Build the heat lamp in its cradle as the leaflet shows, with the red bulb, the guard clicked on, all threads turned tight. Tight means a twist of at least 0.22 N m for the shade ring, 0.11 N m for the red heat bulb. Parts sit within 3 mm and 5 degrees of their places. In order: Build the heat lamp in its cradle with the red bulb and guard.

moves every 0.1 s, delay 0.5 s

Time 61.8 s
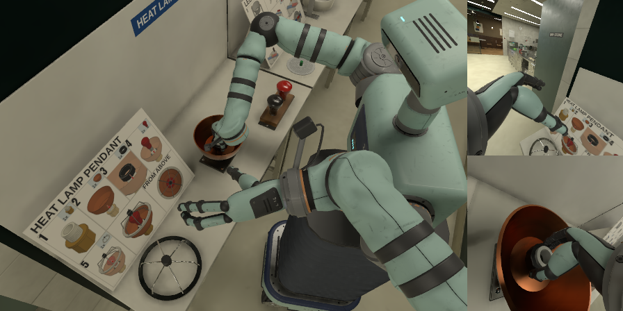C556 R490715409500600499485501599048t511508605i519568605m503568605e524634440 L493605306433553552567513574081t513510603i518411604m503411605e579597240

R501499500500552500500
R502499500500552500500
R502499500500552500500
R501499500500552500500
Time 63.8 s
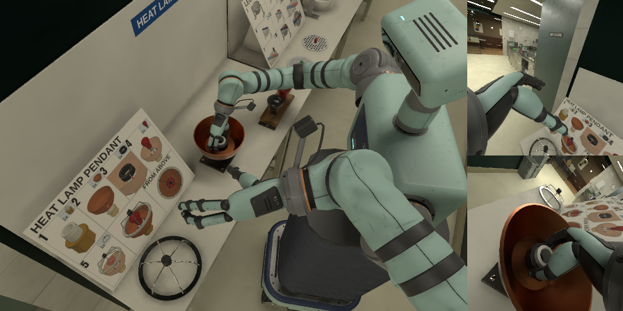C556 R491715408500600500434500425048t513508604i519568605m503568605e564695462 L493605307433553552567513573081t513510603i518411604m503411605e578597240

Rt501495500i500506500m500505500
Rt500496500m500505500
R501498500500498500500t500498500i499503500
R500499500500481500500t499501500
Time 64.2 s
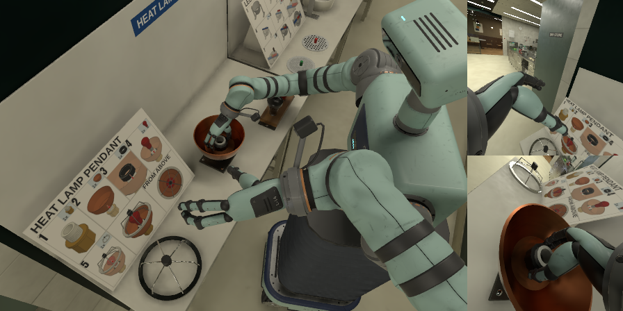C556 R490715408500600500419500441052t513505604i519570605m503570605e565697461 L493605307433553552567513573081t513510603i518411604m503411605e578597240

R501499500500461500500
R501499500499450500500
R500498501499447500500
R500497501499446500500e465469497
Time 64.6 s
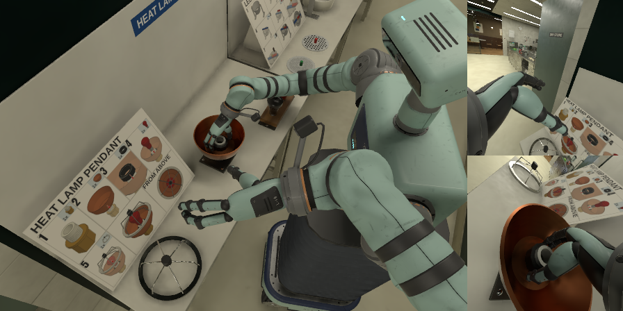C556 R491715408500600500420500440061t513502604i518575606m503575605e565696461 L493605307433553552567513573081t513510603i518411604m503411605e578597240

R500498500500446500500
R501498499500447500500
R501497499500447500500
R501497500500447500500
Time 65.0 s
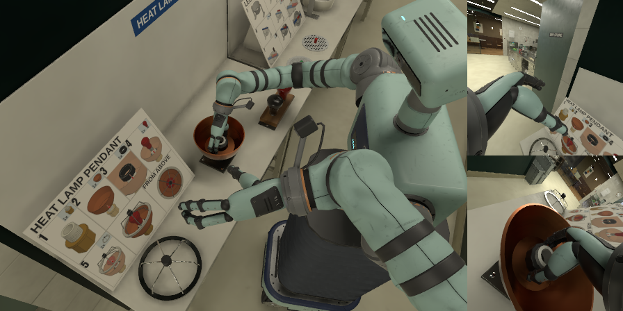C556 R491715408500600500476500403060t513503604i518576606m503575605e556687464 L493605307433553552567513574081t513510603i518411604m503411605e578597240

R501497500500447500500
R501498500500447500500
R500498500501447500500
R501497500501447501500
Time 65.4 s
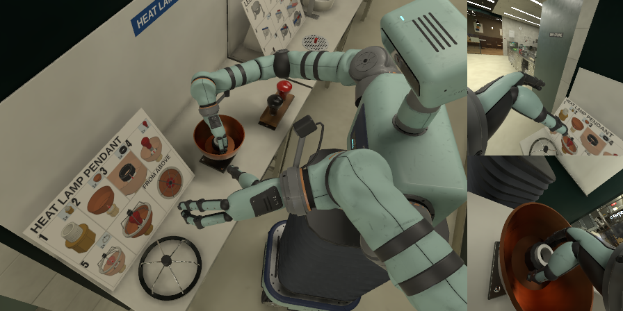C556 R490715408500600500554500416060t513503604i518576606m503575605e540671459 L493605307433553552566513574081t513510603i518411604m503411605e579597240

R501497501501446501500
R501498501501446500500e490478478
R501499501501447500500
R502499500501447501500
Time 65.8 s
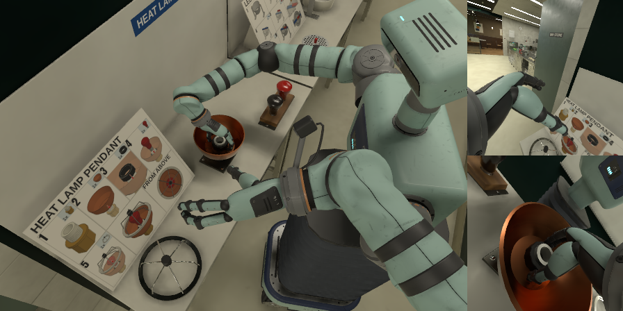C556 R490715408500600499598500480060t513503604i518576606m503575605e527655446 L493605307433553552566513574081t513510603i518411604m503411605e579597240

R502498501501446501500
R501499501500447500500
R501499500500448500500e503483507
R501498501500448501500
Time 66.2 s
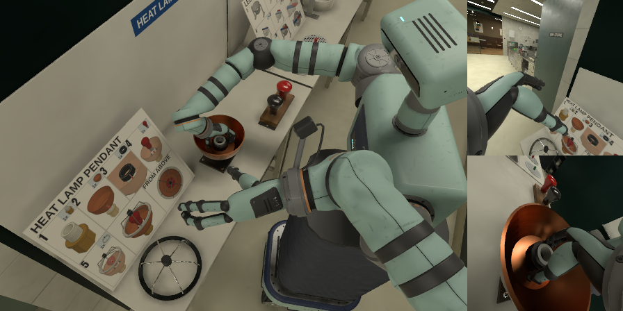C556 R490715408500600499582500557060t513503604i518576606m503575605e523645437 L493605306433553552567513574081t513510603i518411604m503411605e579597240

R501498501500447500500
R501499501500447500500
R501499501500448500500t500502500i500499500m500498500e512489525
R501499500499448500500t500505500i500496500m500495500
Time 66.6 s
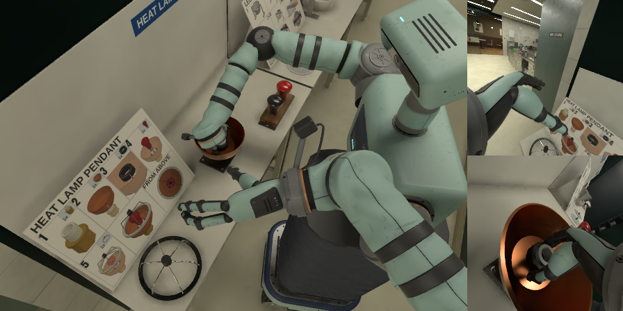C556 R490715408500600500514500599060t513503604i518576606m503575605e523636438 L493605306433553552567513573081t513510603i518411604m503411605e579597240

R501498501499450500500t500505500
R502498501499466501500t500505500i500496500m500495500
R501498501499487501500t500499500i500496500m500495500
R500499501t500499500i500496500m501500500
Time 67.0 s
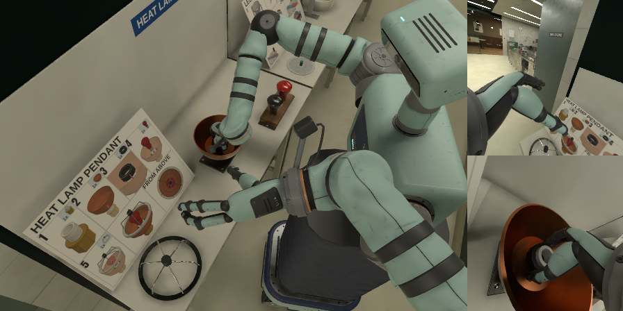C556 R490715408500600500438500578060t513503604i518575606m503575605e527629447 L493605306433553552567513573081t513510603i518411604m503411605e578597240

Rt500502500i500499500m501499500
Rt500511499i500495499m500497499
R501499500500502500500t501520498i500490499m500493499
R501499501500519500500t501524497i500487499m500492499
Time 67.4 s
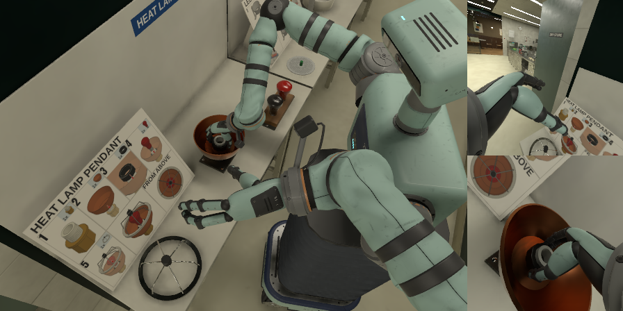C556 R490715408500600500407500537051t513507604i518571605m503570605e532627456 L493605307433553552567513573081t513510603i518411604m503411605e578597240

R500499501500540500500t502522497
R500499501500551500500t502524496i499485498m500490498
R500499501500554500500
R501499501500555500500
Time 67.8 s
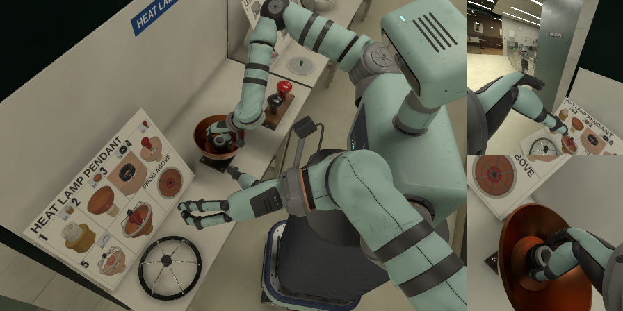C556 R490715408500600500408500539049t512508604i518569605m503570605e532627456 L493605307433553552567513573081t513510603i518411604m503411605e578597240

R502499501500554500500e490519479
R502499501500554500500
R502499501500554499500
R502499500500554500500
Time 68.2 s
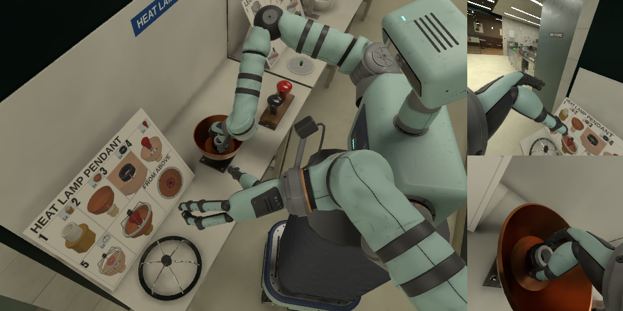C556 R490715409500600499454500589048t512508604i518568605m503569605e526630444 L493605306433553552567513574081t513510603i518411604m503411605e578596240

R502499500500554500500
R502499500500554500500e502525504
R502499500500553500500
R502499500500553500500
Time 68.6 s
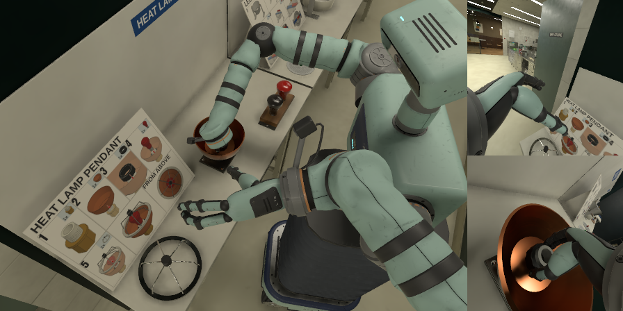C556 R490715409500600500535500594048t512508604i518568605m503569605e523638437 L493605307433553552567513574081t513510603i518411604m503411605e579597240

R502499500500553500500
R502499500500553500500
R502499499500553500500
R502499499500554500500e527538530
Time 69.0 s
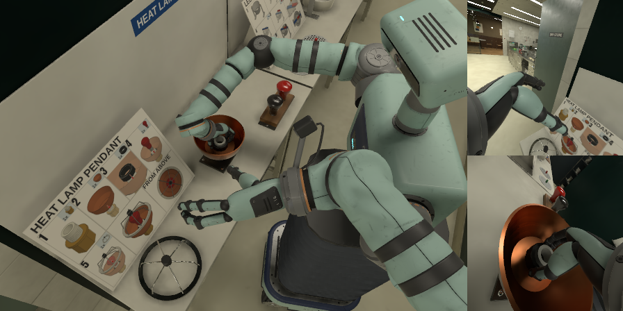C556 R491715409500600500593500538048t514509604i518569605m503569605e523648439 L493605307433553552567513573081t513510603i518411604m503411605e579597240

R501499499500554500500
R501499499500554501500
R501499499500554501500
R501499499499554500500e539539515
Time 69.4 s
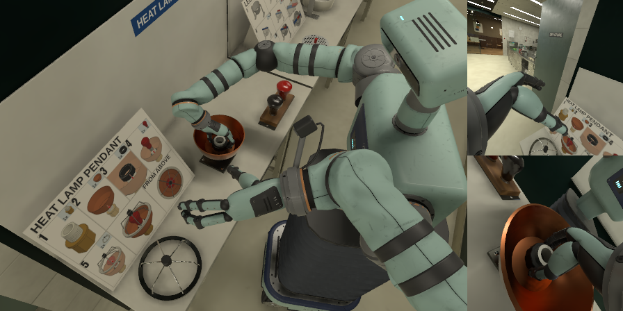C556 R491715409500600500591500459048t514508604i518569605m503568605e530659450 L493605307433553552567513573081t513510603i518411604m503411605e579597240

R500499499499553500500
R500499499499536500500
R500498499499515500500t513524497
Rt518524497
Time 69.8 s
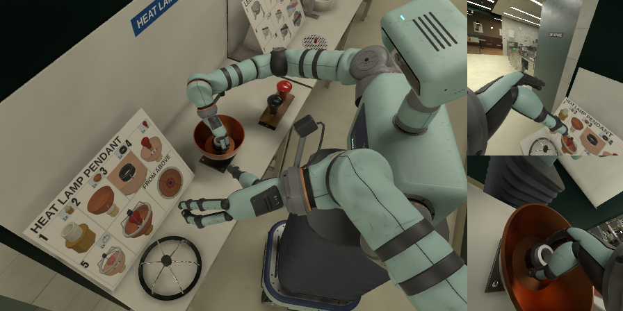C556 R491716409500600501532501405048t512508604i518568605m503568605e545676462 L493605307433553552567513573081t513510603i518411604m503411605e579597240

Rt520524497i496487498
Rt517521498i496489498m499492498
R500499500501500500500t507509500i498495499m500497499
R500499500501499500500t499500500i500501500m500501500
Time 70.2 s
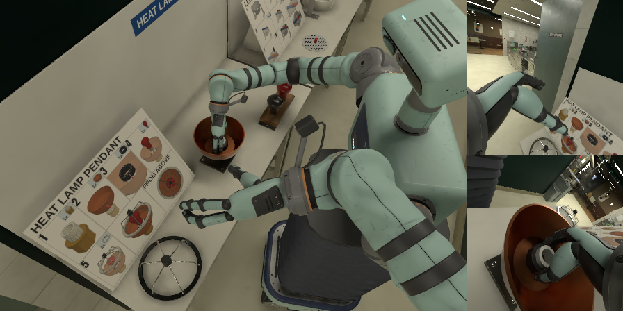C556 R491716408500600499481499402046t501509603i521567605m504569605e556686464 L494605307433553552567513573081t513510603i518411604m503411605e578596240

Rt498499500m500501500
R501499500500500500500t499498500i500501500m500502500
R501499500t500498500i500502500m500502500
Rt501496500i500505500m500504500
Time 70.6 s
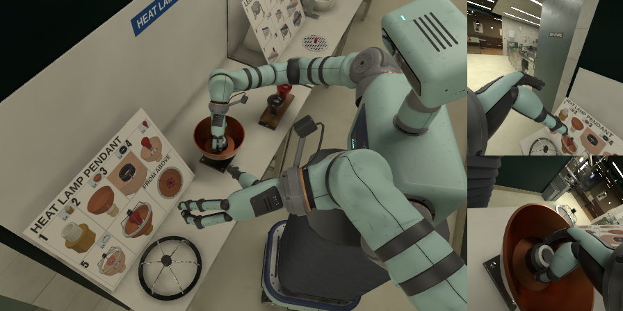C556 R491716408500600499482500402047t503509603i521568605m504569605e556686464 L493605307433553552567513573081t513510603i518411604m503411605e578596240

Rt505495500i498507500m500505500
Rt508497501i497505500m500503500
R501497500t508498501m499502500
R501487500500501500500t506494501i498506500m499506500
R501474500500502500500t504493500i499508500m500508500
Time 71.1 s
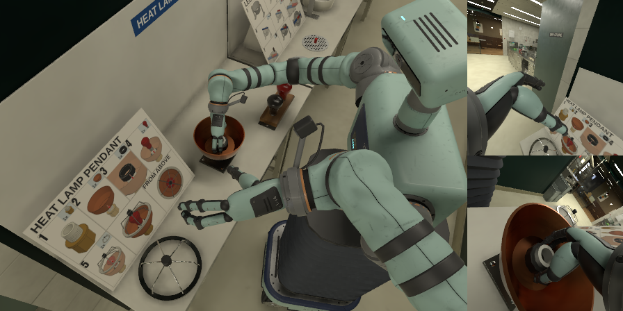C556 R491716408500600500483500401054t502505603i521571605m504572605e555686464 L493605307433553552567513573081t513510603i518411604m503411605e578596240

R502461500500505500500m500507500
R503453502500509500500
R512458512500511500500
R524470525500511500500
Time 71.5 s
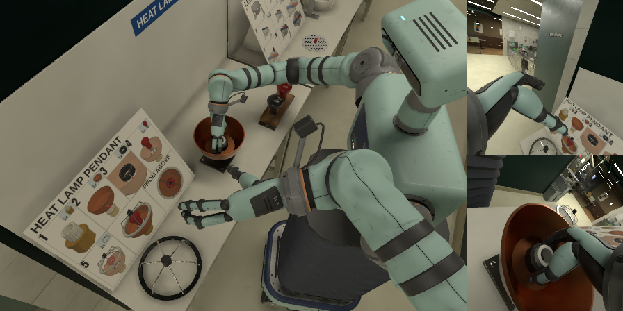C556 R491714408500600500482500402064t510501604i518577605m503577605e555685465 L493605307433553552567513573081t513510603i518411604m503411605e578597240

R532481533500511500500e534500524
R535489536500511499500
R536493538500511499500
R536495538500511499500
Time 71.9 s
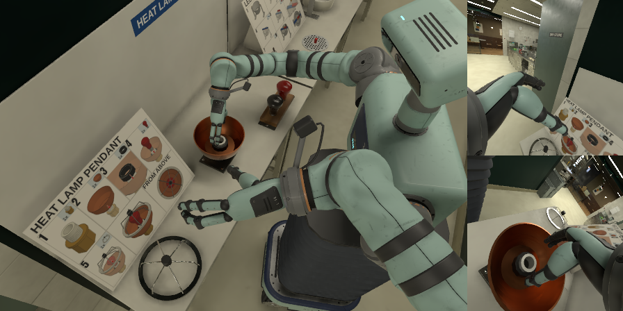C556 R493696410500600500470500404076t512495604i518584605m503583605e555679469 L493605307433553552567513573081t513510603i518411604m503411605e578597240

R536495537500511499500
R536495536500511499500
R536495536500512499500
R536494537501512499500e550498504
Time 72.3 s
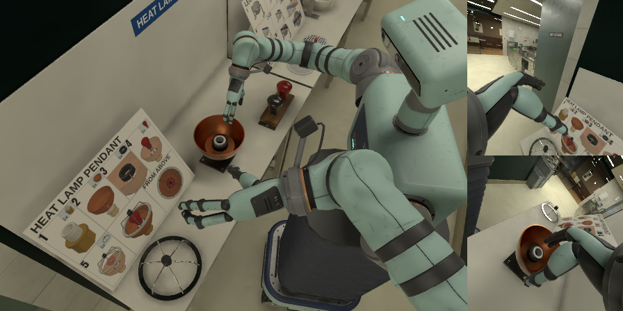C556 R507690426499600500454500411076t512495604i518584605m503584605e572678480 L493605307433553552567513573081t513510603i518411604m503411605e578597240

R536494537501511499500
R535495537500511499500
R535495537501511499500
R536496537501511499500
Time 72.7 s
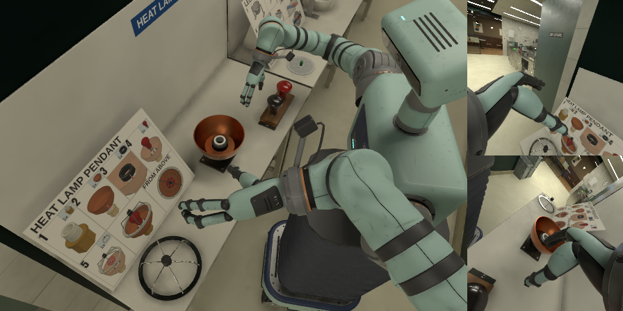C556 R522688442499600499439499420076t512495604i518584605m503584605e595677485 L493605307433553552567513573081t513510603i518411604m503411605e578597240

R534504535501511499500
R530515531501511499500
R519523520500510499500
R507526507500508499500
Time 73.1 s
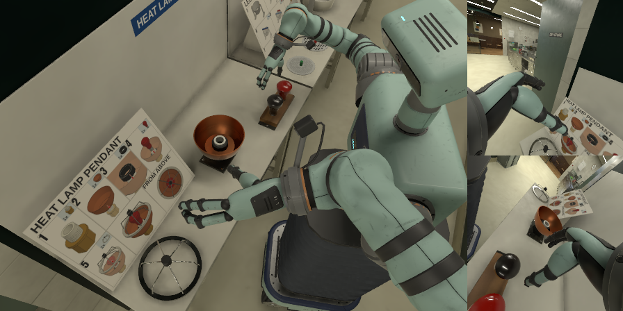C556 R538686458499600499427499432076t512495604i518584605m503584605e616677484 L493605307433553552567513573081t513510603i518411604m503411605e578597240

R501518501
R500506500
hold
hold
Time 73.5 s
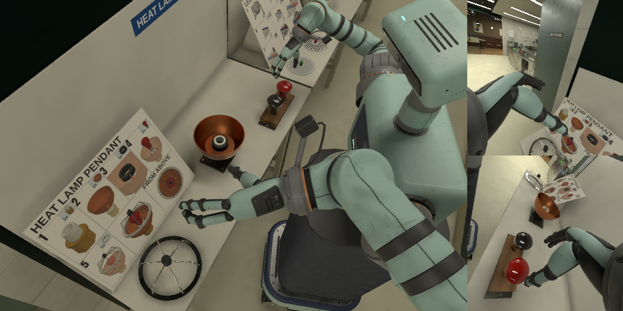C556 R550692470499600499417499445076t512495604i518584605m503584605e632680477 L494605307433553552567513573081t513510603i518411604m503411605e578597240

R501511499t500502500i500498500m500498500
R501522499501501500500t500504501m500499500
R501524500t501510501i500495501m500497500
R501522499t500503500i500496500m500496500
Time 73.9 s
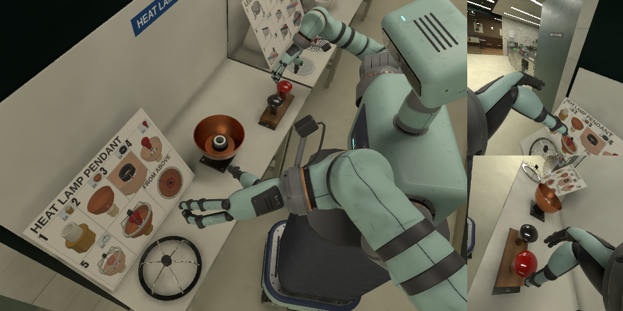C556 R550697471500600500415500448076t512495604i518584605m503584605e634682474 L493605307433553552567513573081t513510603i518411604m503411605e578597240

R500517499t500503500i500496500m500495500
R500511499t500503499m500495500
R500505499t500504500i500497500m500495500
Rt500504500i500496500m500495500
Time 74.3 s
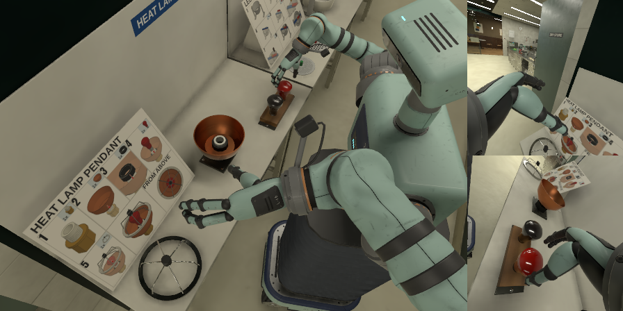C556 R550705471500600500414500448070t513499605i518582606m503582605e635685471 L494605307433553552567513573081t513510603i518411604m503411605e578597240

Rt500505500m500495500
Ri500497500m500495500
Rt500499500i500497500m500498500
Ri500496500m500501500
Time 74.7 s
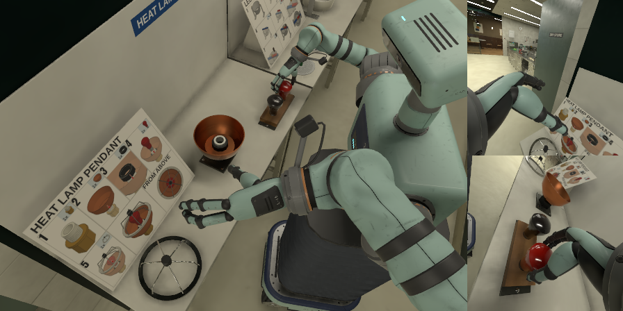C556 R550711470500600500414500448060t513504604i518577606m504576605e636687469 L493605307433553552567513573081t513510603i518411604m503411605e578597240

Rm500501500
Rt500502500i500501500m500499500
Rt500509500i500498500m500497500
Rt501516499i500493499m500495499
Rt501517498i500490499m500494499
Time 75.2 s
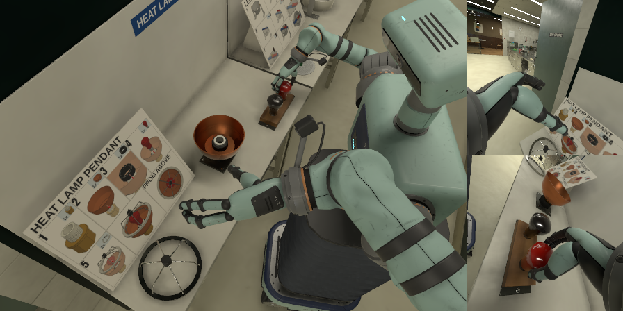C556 R550711471500600500414500448055t513505605i518573606m504572605e636687469 L493605307433553552567513573081t513510603i518411604m503411605e578597240

hold
Rt501517498i499488499m500492499
hold
hold
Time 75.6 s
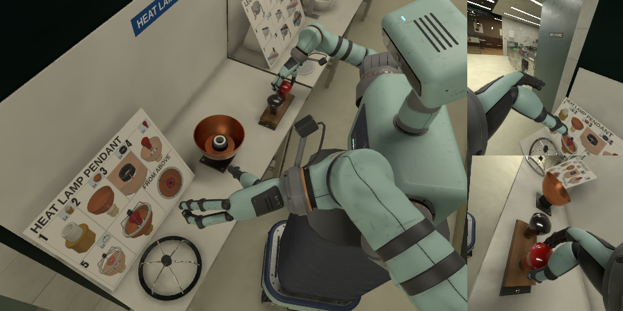C556 R550711471500600500414500448053t513507605i518572606m503572605e636687469 L493605307433553552567513573081t513510603i518411604m503411605e578597240

hold
hold
hold
R500498500
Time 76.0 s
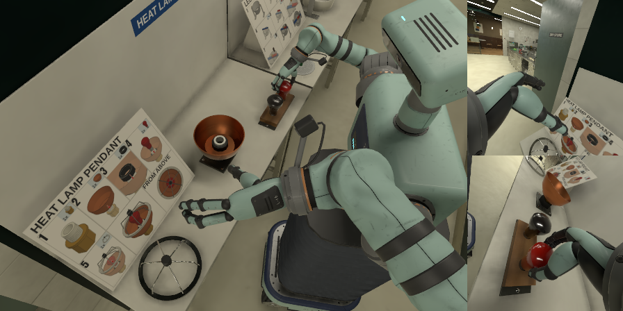C556 R550711471500600500414500448051t513508604i518571605m503572605e636687469 L493605307433553552567513573081t513510603i518411604m503411605e578597240

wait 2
R500493499
R500487499
R500481500
R500476500
R500474499t499517498e494493508
R501476499
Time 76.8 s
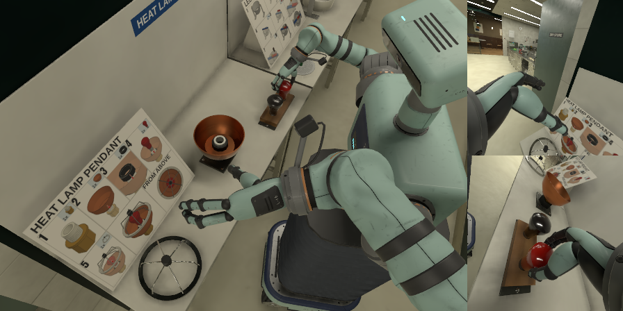C556 R550710471500600500414500448051t513508604i517571605m503571605e636687470 L493605307433553552567513573081t513510603i518411604m503411605e578597240

R501484499
hold
hold
hold
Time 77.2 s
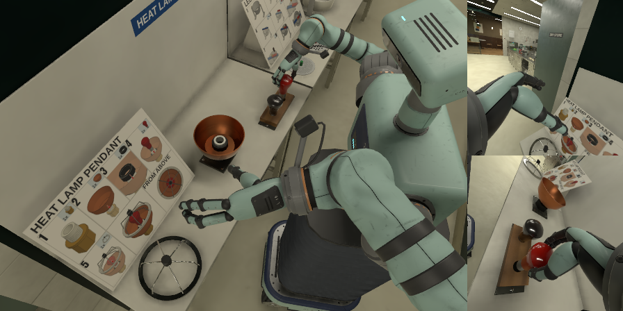C556 R550700471500600501414500448051t513508604i517571605m503571605e634684473 L493605307433553552567513573081t513510603i518411604m503411605e578597240

R498484498500493500500
R496469496500485500500
R494465494500482500500
R492466491499482500500
R487472485499483500500
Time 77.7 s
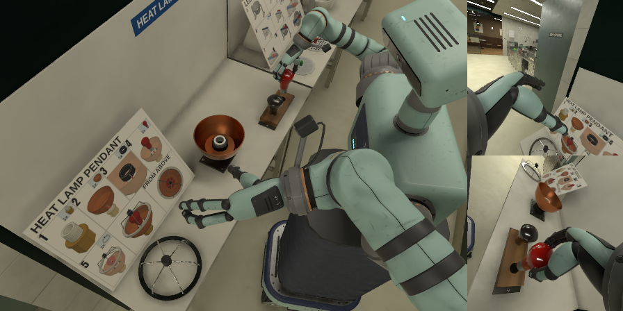C556 R550697470500600501414500448051t512508604i517571605m503572605e634682474 L493605307433553552567513573081t513510603i518411604m503411605e578597240

R481480479500482500500t502517498
R478488476500482500500
R476493474500483501500
R476496473499483501500e462492507
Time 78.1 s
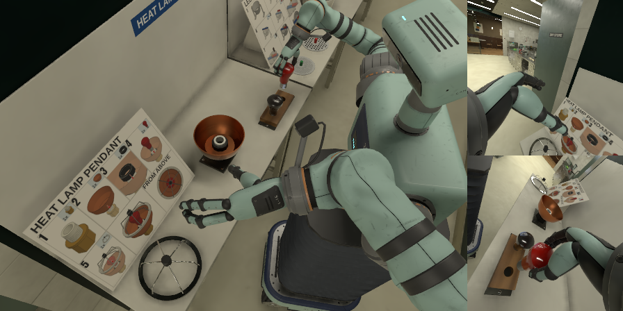C556 R548685469500600500427500431051t512508604i517571605m503572605e626672483 L494605307433553552567513573081t513510603i518411604m503411605e578597240

R476496473499482501500e460493505
R475496473499482501500
R475496473499482501500
R476496473499482501500
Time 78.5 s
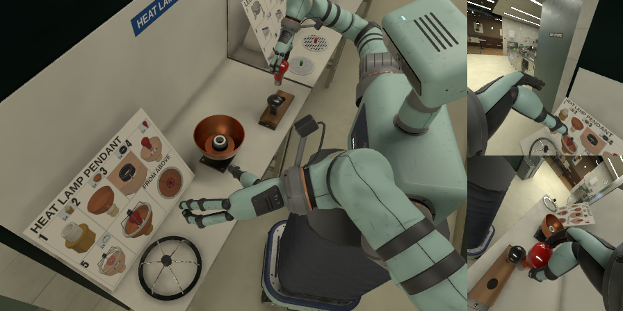C556 R539678460500600500448500414051t513508604i517571605m503571605e611665489 L493605307433553552566513574081t513510603i518411604m503411605e578597240

R476496473499482501500
R475497473499482501500
R475497472499482502500
R476497472499483502500
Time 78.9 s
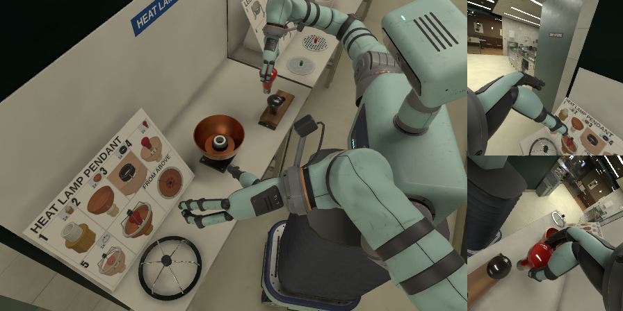C556 R528677448500600500474500404051t513508604i517571605m503571605e593660491 L493605307433553552566513574081t513510603i518411604m503411605e578596240

R476497472500483501500
R475498473500482501500
R475498473499482501500
R476498473499482501500
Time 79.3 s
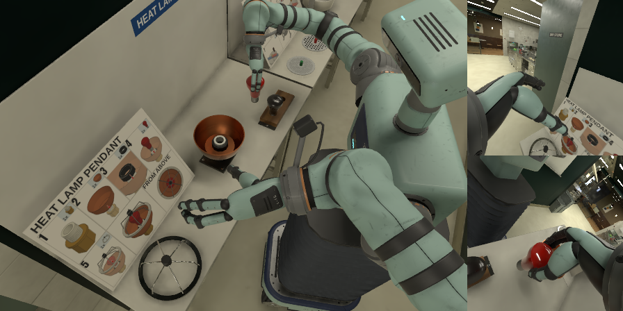C556 R517676437500600499501499400051t513508604i517571605m503571605e573659487 L493605307433553552566513574081t513510603i518411604m503411605e579596240

R476499473500482501500
R476502474500483501500
R478505475500483501500
R484515481500482501500
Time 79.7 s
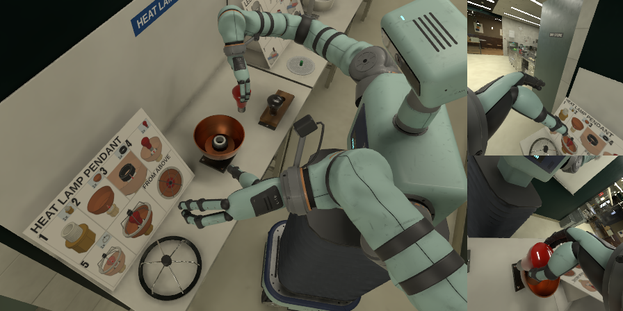C556 R506675425500600498528498404051t513508604i517571605m503571605e554656478 L493605307433553552566513574081t513510603i518411604m503411605e579596240

R490524489499483501500
R496524495499486501500
R499519499500486501500
R500511501500472501500
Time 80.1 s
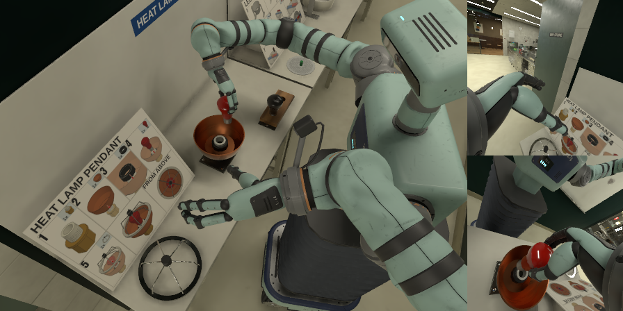C556 R495676414501600498553498415051t513508604i517571605m503571605e538651465 L493605307433553552566513574081t513510603i518411604m503411605e579597240

R500503500500455501500
R499498499500448501500t500517498m501492499
R499497498500447501500
R500497498501447501500
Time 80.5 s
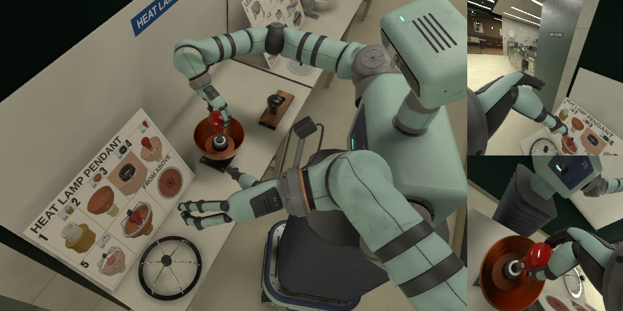C556 R490686409501600497572497431051t513508604i517571605m503571605e533650458 L493605307433553552567513574081t513510603i518411604m503411605e579597240

R501497499501446501500
R501497500500446500500e497476479
R501498500500446500500
R502498499500447500500
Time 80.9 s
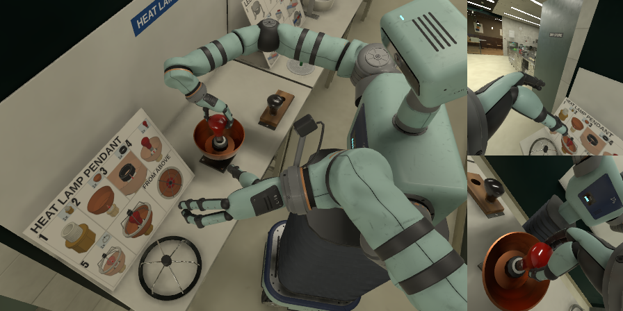C556 R489688409502600497599498490051t513508604i517571605m503571605e525635445 L493605307433553552566513574081t513510603i518411604m503411605e579597240

R502498498500447501500
R502498498500447501500
R502498499500447500500e509488515
R503498500500447500500
